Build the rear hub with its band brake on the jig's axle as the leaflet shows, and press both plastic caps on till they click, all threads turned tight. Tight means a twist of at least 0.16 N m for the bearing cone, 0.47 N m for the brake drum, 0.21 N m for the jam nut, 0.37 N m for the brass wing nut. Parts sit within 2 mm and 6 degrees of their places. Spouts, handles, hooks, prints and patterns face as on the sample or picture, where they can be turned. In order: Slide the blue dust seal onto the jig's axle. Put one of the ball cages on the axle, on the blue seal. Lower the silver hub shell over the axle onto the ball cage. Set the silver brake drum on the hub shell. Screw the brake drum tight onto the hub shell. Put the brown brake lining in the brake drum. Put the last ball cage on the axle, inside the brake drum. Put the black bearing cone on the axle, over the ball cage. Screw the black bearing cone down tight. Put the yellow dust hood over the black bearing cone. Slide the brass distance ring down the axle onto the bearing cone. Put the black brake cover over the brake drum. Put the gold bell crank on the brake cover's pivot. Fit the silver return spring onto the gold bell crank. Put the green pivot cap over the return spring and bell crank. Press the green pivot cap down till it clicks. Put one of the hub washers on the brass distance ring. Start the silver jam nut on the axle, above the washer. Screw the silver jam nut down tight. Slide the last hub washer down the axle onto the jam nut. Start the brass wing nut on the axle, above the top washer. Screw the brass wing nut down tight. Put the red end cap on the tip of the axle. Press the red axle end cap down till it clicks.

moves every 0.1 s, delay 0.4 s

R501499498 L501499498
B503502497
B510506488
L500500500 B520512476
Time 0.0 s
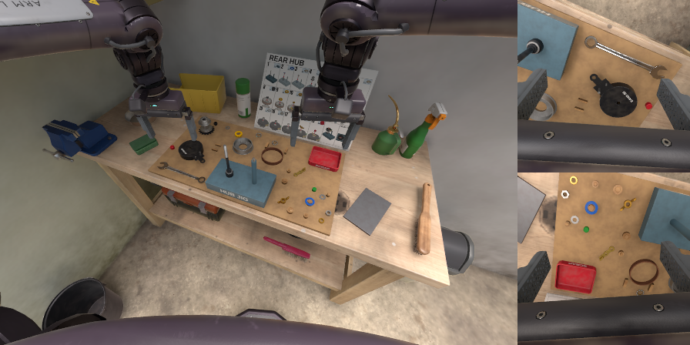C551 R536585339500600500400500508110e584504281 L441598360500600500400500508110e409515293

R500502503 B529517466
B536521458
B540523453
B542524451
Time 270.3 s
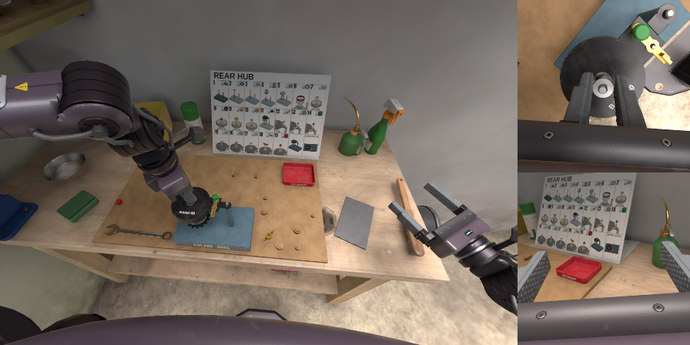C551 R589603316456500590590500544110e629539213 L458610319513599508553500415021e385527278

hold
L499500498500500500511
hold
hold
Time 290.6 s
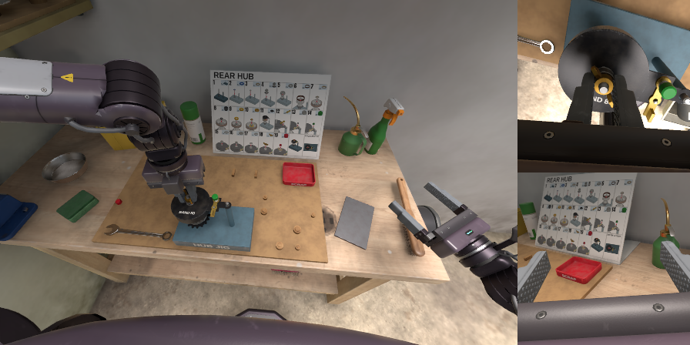C551 R589602316456500590590500544110e629539213 L457611318500600500599500490018e396515283

L499500499500551500500
L499500499500550500500e501502502
L499500499500550500500
L499500499500551500500
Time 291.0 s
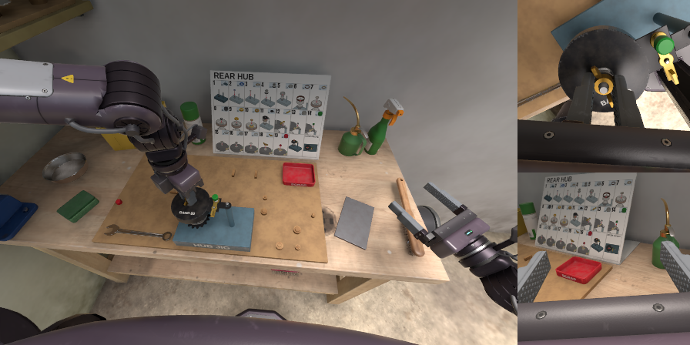C551 R589603316456500590590500544110e629539213 L457612318500600500565500424018e396516284

L499500499500551500500
L499500499500550500500
L499500499500550500500e500503502
L499500499500549500500
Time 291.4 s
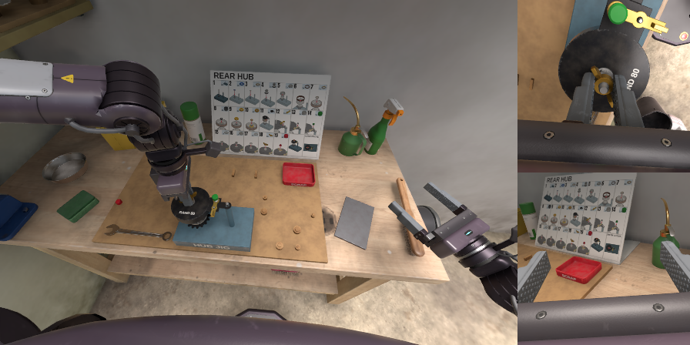C551 R589603316456500590590500544110e629539213 L457612318500600500495500400018e396516284

L499500499500540500500
L499500499500529500536
L499500499500516500500
L499500499500506500500
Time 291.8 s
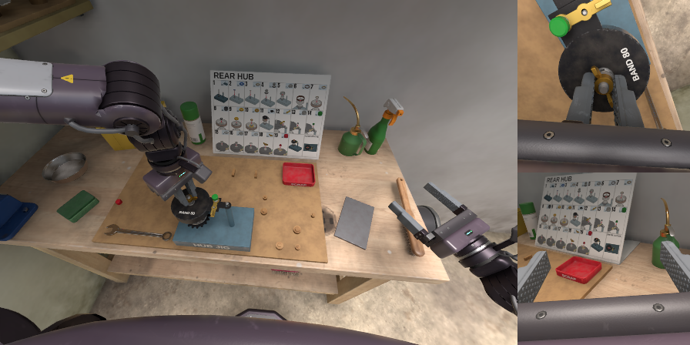C551 R589603316456500590590500544110e629539213 L457611318500600500428500431018e396516283

hold
hold
hold
hold
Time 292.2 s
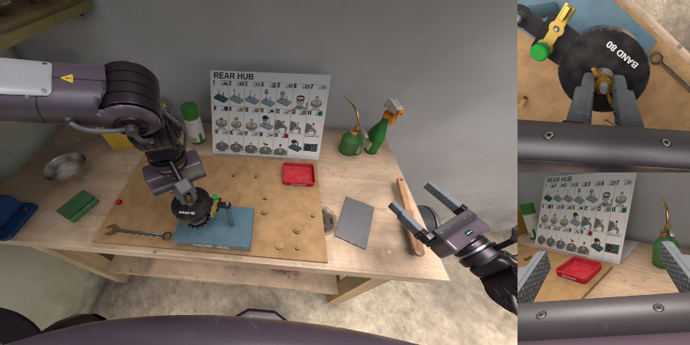C551 R589603316456500590590500544110e629539213 L457611318500600500411500454018e396515283

hold
hold
L499499499500486500500
L499499499500471500500
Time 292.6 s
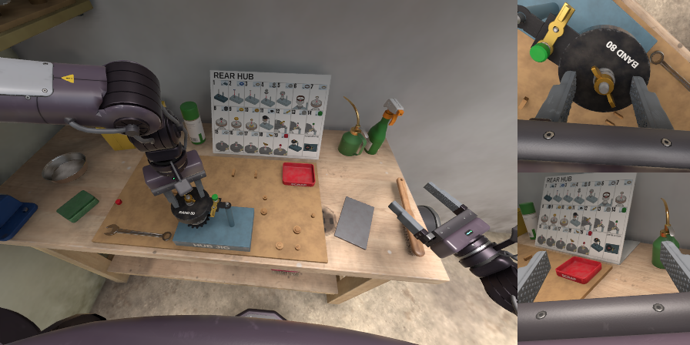C551 R589603316456500590590500544110e629539213 L457612318500600500411500454054e396515283

L499500499500459500500e500503502
L499500499500452500500
L499499499500449500500
L499499499500448500500
L499500499500447500500e499504502
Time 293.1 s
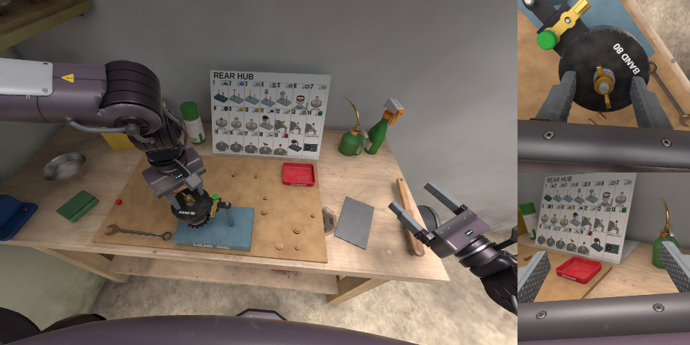C551 R589603316456500590590500544110e629539213 L457611318500600500435500424054e396516284

L499500498500447500500
L499499498500447500500
L499500499500448500500e499504502
L499500499500448500500
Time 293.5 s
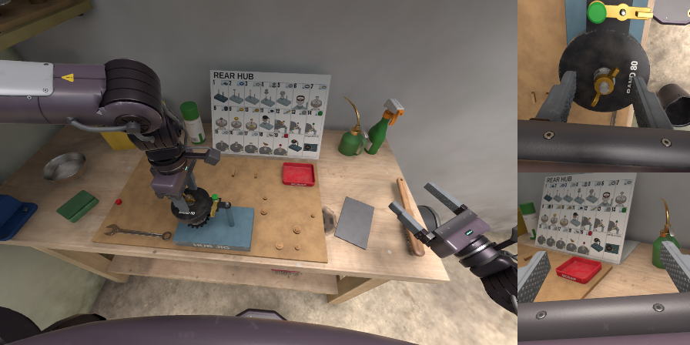C551 R589602316456500590590500544110e629539213 L457611318500600500508500400054e395519285

L499499499501448500500
L499499499501447500500e499504502
L499500499500447500500
L499500499500447500500e501501502
